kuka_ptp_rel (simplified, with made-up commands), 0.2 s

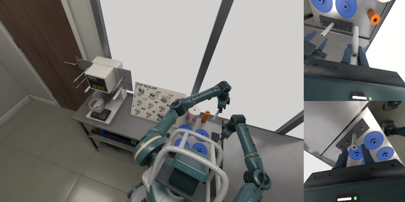R joints 91 -2 -80 54 85 -99 -38, 540 37 161, 0 -1 -100, -100 -8 0, 38. L joints 89 20 -54 53 73 -104 -26, 627 169 255, 14 -20 -97, 83 56 0, 17. Torso joints 344. Base. Camera -145 -30 1077, 40 50 -76, 80 -60 3

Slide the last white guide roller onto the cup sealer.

R: PTP_REL {A1 -2.23, A2 0.33, A3 -0.75, A4 0.65, A5 -1.35, A6 1.78, A7 0.16}
L: PTP_REL {A1 -0.02, A2 0.03, A3 0.01, A4 0.08, A5 0.01, A6 -0.01, A7 0.04}
L: GRIP(0.0)
